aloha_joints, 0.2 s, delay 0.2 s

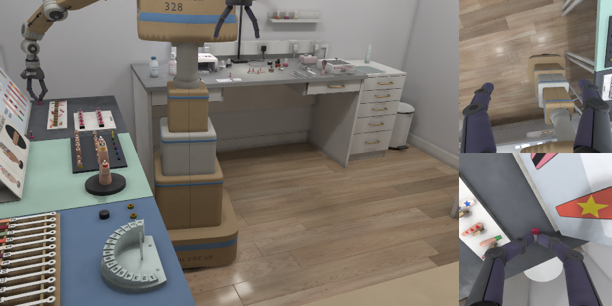R joints -27 68 -111 37 49 17 -128, -135 -691 792, 0 0 -100, -39 -92 0, 3, tips 0 -10 146, 0 10 146. L joints 125 12 -104 91 -83 34 -103, 386 136 1187, 0 0 -100, 0 -100 0, 126, tips 0 75 146, 0 -74 147. Torso joints 614. Base. Camera 1802 -174 1412, -88 19 -43, 19 98 5
[2.176, 0.206, -1.823, 1.582, -1.449, 0.586, -1.805, 1.00, 0.000, 0.075, 0.146, 0.000, -0.074, 0.147, -0.466, 1.194, -1.933, 0.651, 0.848, 0.288, -2.237, 0.02, 0.000, -0.010, 0.146, 0.000, 0.010, 0.146, 0.614, 0.000, 0.000, 0.000]

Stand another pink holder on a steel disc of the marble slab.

[2.176, 0.205, -1.824, 1.580, -1.449, 0.586, -1.807, 1.00, 0.000, 0.075, 0.146, 0.000, -0.074, 0.147, -0.336, 1.304, -2.021, 0.891, 0.797, 0.229, -2.307, 0.00, 0.000, -0.001, 0.142, 0.000, -0.002, 0.141, 0.614, 0.000, 0.000, 0.000]
